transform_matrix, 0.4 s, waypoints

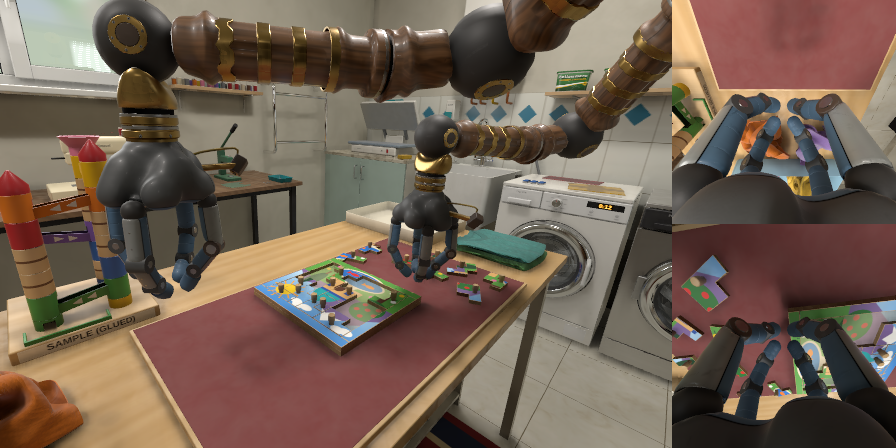R 456 -185 83, 2 0 -100, 90 43 2, 22, tips 0 -21 179, 20 0 179, 0 21 179, -20 0 179. L 657 246 181, 0 0 -100, -84 -54 0, 22, tips 0 20 179, 21 0 179, 0 -21 179, -21 0 179. Camera 261 460 388, 51 -80 -30, -84 -54 3
right matrix: -0.430 0.903 0.020 0.456 0.903 0.430 0.001 -0.185 -0.008 0.019 -1.000 0.083; gripper: 0.022; thumb: 0.000 -0.021 0.179; index: 0.020 0.000 0.179; middle: 0.000 0.021 0.179; ring: -0.020 0.000 0.179
left matrix: 0.536 -0.844 0.001 0.657 -0.844 -0.536 -0.002 0.246 0.002 0.000 -1.000 0.181; gripper: 0.022; thumb: 0.000 0.020 0.179; index: 0.021 0.000 0.179; middle: 0.000 -0.021 0.179; ring: -0.021 0.000 0.179

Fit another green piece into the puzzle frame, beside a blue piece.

right matrix: -0.784 0.621 -0.001 0.367 0.621 0.784 0.000 -0.259 0.001 -0.001 -1.000 0.080
left gripper: 0.021; thumb: 0.000 0.020 0.178
